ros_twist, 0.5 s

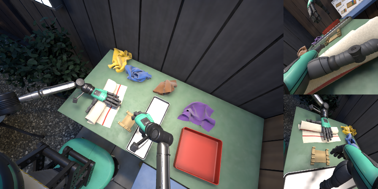R 437 -320 891, -8 5 -100, 57 82 0, 88, tips 15 -5 124, 21 98 125, 4 98 125, -13 99 122, -28 99 105. L 509 -56 728, 4 -40 -92, -7 91 -40, 96, tips 122 -3 33, 27 -143 97, 4 -154 102, -17 -145 97, -40 -123 85. Base. Camera 308 -365 1560, 41 15 -90, 45 -89 5

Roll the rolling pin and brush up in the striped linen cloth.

right_twist: {linear: {x: 0.000, y: 0.000, z: 0.000}, angular: {x: 0.00, y: 0.00, z: 0.00}}
right_gripper: {position: 0.088}
right_thumb: {thumb_x: 0.000, thumb_y: 0.000, thumb_z: 0.000}
right_index: {index_x: 0.000, index_y: 0.000, index_z: 0.000}
right_middle: {middle_x: 0.000, middle_y: 0.000, middle_z: 0.000}
right_ring: {ring_x: 0.000, ring_y: 0.000, ring_z: 0.000}
right_little: {little_x: 0.000, little_y: 0.000, little_z: 0.000}
left_twist: {linear: {x: 0.001, y: -0.005, z: 0.000}, angular: {x: 0.00, y: 0.00, z: 0.00}}
left_gripper: {position: 0.096}
left_thumb: {thumb_x: 0.000, thumb_y: 0.000, thumb_z: 0.000}
left_index: {index_x: 0.000, index_y: 0.000, index_z: 0.000}
left_middle: {middle_x: 0.000, middle_y: 0.000, middle_z: 0.000}
left_ring: {ring_x: 0.000, ring_y: 0.000, ring_z: 0.000}
left_little: {little_x: 0.000, little_y: 0.000, little_z: 0.000}
cmd_vel: {linear: {x: 0.000, y: 0.000}, angular: {z: 0.000}}
